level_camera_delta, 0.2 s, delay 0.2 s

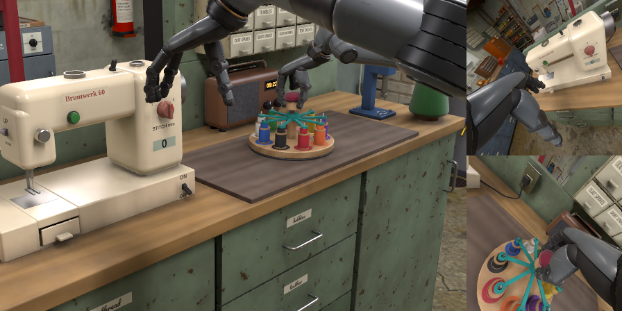R 157 404 1536, 0 100 0, -79 0 61, 25, tips 17 25 123, 25 66 125, 6 68 125, -14 43 57. L -61 242 964, 0 100 0, 95 0 -31, 96, tips 17 13 122, 29 -106 123, 6 -107 125, -18 -107 121. Camera 538, 0 34 94, 100 -1 0

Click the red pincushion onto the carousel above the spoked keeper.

R500517500500500500484t502518495i499492498m500490496r500500500 L500500500
